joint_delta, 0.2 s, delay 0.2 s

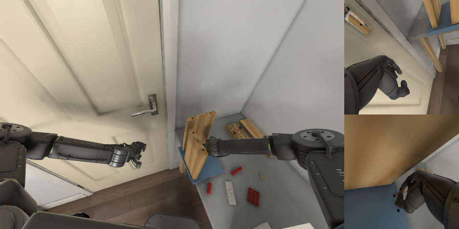R joints 74 32 -120 97 -154 66 -62, 508 -159 803, 0 0 -100, 93 -36 0, 0, tips 14 29 90, 16 46 92, 6 38 54, -9 36 48, -18 34 44. L joints 72 59 -123 120 5 -47 93, 411 208 825, 1 0 -100, -97 24 -1, 10, tips 14 -24 90, 14 -56 92, 6 -36 63, -8 -33 56, -18 -33 50. Torso joints 790. Base. Camera 133 10 1460, 68 8 -73, 12 -99 0

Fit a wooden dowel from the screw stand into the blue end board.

R484496497486471494518501t501504499i501496498m500500499r500500500l500500500 L500500500500500500500499i500500500m500500500r500500500l500500499 B500500500
